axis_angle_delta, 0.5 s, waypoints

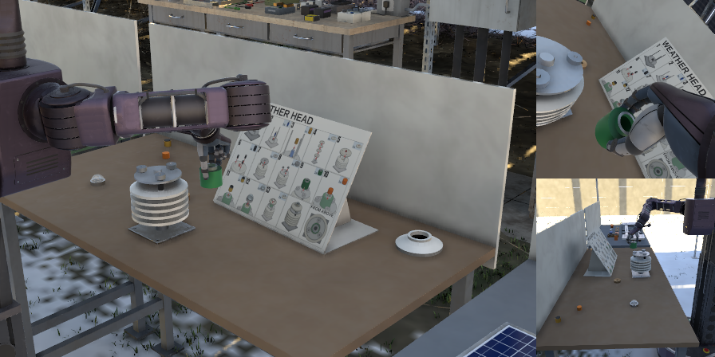R 468 -77 185, 3 3 -100, 88 46 4, 44, tips 12 9 105, 20 66 106, 5 65 105, -8 35 47, -18 35 43. Base. Camera -593 -1301 791, 67 65 -36, 70 -72 -1

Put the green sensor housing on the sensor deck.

position: -3.5 11.2 3.8; rotation: 0.01 0.03 1.00 13.3; gripper: 2.9; thumb: 0.1 1.3 -0.1; index: -0.1 -0.7 -0.1; middle: 0.0 -0.6 -0.1; ring: 0.0 0.0 0.0; little: 0.0 0.0 0.0
